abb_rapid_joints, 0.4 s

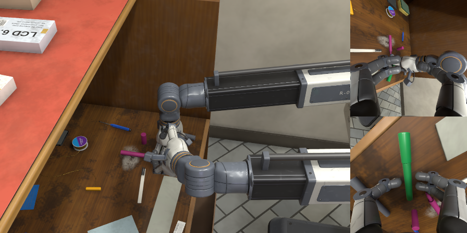R joints -13 85 222 0 -86 -47, 672 -25 2, -1 1 -100, 51 86 0, 26, tips 0 -22 129, 12 20 130, -12 21 130. L joints 10 88 87 61 -66 75, 679 83 176, 53 -72 -45, -11 -58 80, 30, tips 0 24 130, 12 -22 130, -12 -23 131. Torso joints 531. Camera 503 770 949, 14 -71 -69, -98 -19 0
T_ROB_R: MoveAbsJ [-13.0,85.2,222.0,0.4,-85.6,-46.5], vmax, fine, tool0;
T_ROB_R: g_MoveTo 25.9;
T_ROB_R: Set_thumb [0.0,-22.4,129.2];
T_ROB_R: Set_index [11.5,20.4,130.2];
T_ROB_R: Set_middle [-11.5,20.9,130.2];
T_ROB_L: MoveAbsJ [10.1,88.5,87.4,61.4,-66.1,75.0], vmax, fine, tool0;
T_ROB_L: g_MoveTo 29.7;
T_ROB_L: Set_thumb [0.0,24.3,129.9];
T_ROB_L: Set_index [11.5,-22.5,130.3];
T_ROB_L: Set_middle [-11.5,-22.6,130.6];
Set_torso [531.0];

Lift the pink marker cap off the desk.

T_ROB_R: MoveAbsJ [-12.9,85.8,220.3,0.4,-86.2,-46.7], vmax, fine, tool0;
T_ROB_R: g_MoveTo 26.1;
T_ROB_R: Set_index [11.5,20.7,130.1];
T_ROB_R: Set_middle [-11.5,21.1,130.2];
T_ROB_L: g_MoveTo 30.1;
T_ROB_L: Set_thumb [0.0,24.7,129.9];
T_ROB_L: Set_index [11.5,-23.0,130.1];
T_ROB_L: Set_middle [-11.5,-22.7,130.5];
